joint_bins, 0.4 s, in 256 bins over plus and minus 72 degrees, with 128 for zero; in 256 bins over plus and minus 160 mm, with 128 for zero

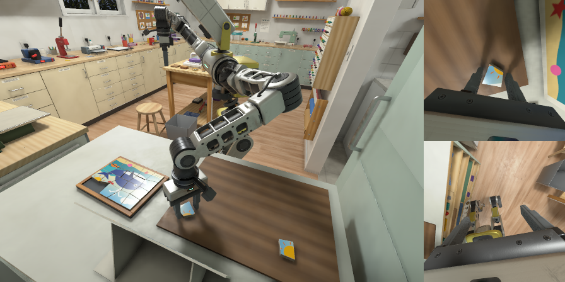R joints 135 49 -98 121 -51 98 -107, 298 -167 296, 0 0 -100, 0 -100 0, 110. L joints 41 104 -65 95 -81 66 103, 280 573 29, 0 0 -100, 93 37 0, 49. Torso joints 403. Base. Camera 306 934 510, -21 -81 -55, -97 22 4

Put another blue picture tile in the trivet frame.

128 128 128 128 128 128 128 255 128 128 128 128 128 128 128 75 128 128 128 128
